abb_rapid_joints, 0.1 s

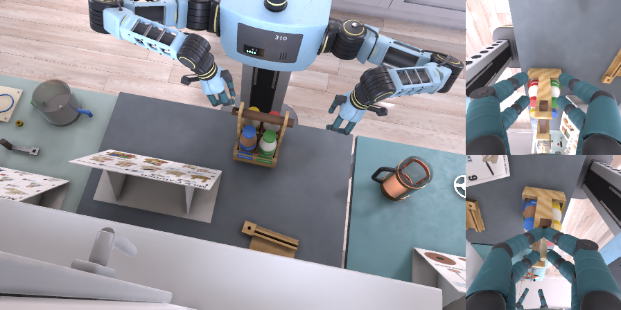R joints 124 57 -94 130 -53 76 65, 318 -87 305, -3 37 -93, -99 -14 -3, 0, tips 19 -6 130, 19 7 130, -19 12 131, -19 -12 131. L joints 95 79 -62 130 -59 105 59, 315 245 299, -3 -19 -98, 100 -1 -3, 38, tips 18 27 131, 19 -27 131, -19 -27 131, -19 27 131. Torso joints 677. Base. Camera 881 44 1286, -37 -7 -93, -21 98 1
T_ROB_R: MoveAbsJ [124.1,57.0,-94.2,129.8,-52.6,76.5,65.3], vmax, fine, tool0;
T_ROB_R: g_MoveTo 0.0;
T_ROB_R: Set_thumb [18.8,-6.2,130.4];
T_ROB_R: Set_index [18.6,7.1,130.4];
T_ROB_R: Set_middle [-18.6,11.8,131.2];
T_ROB_R: Set_ring [-18.6,-12.3,131.2];
T_ROB_L: MoveAbsJ [94.9,79.2,-62.5,130.4,-59.3,105.0,58.6], vmax, fine, tool0;
T_ROB_L: g_MoveTo 38.0;
T_ROB_L: Set_thumb [18.1,27.1,130.7];
T_ROB_L: Set_index [18.6,-27.0,131.0];
T_ROB_L: Set_middle [-18.6,-27.0,131.0];
T_ROB_L: Set_ring [-18.6,26.9,131.1];
Set_torso [677.1];
Set_base [0.0,0.0,0.0];

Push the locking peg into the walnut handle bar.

T_ROB_R: MoveAbsJ [125.7,58.3,-96.3,133.7,-55.7,74.5,74.5], vmax, fine, tool0;
T_ROB_R: Set_thumb [18.8,-5.2,130.2];
T_ROB_R: Set_index [18.6,4.2,129.3];
T_ROB_R: Set_middle [-18.6,5.9,128.8];
T_ROB_R: Set_ring [-18.6,-6.6,129.1];
T_ROB_L: MoveAbsJ [94.9,79.1,-62.5,130.4,-59.5,105.0,58.6], vmax, fine, tool0;
T_ROB_L: Set_index [18.6,-27.1,130.9];
T_ROB_L: Set_ring [-18.6,26.9,131.2];
Set_base [0.0,0.1,0.0];
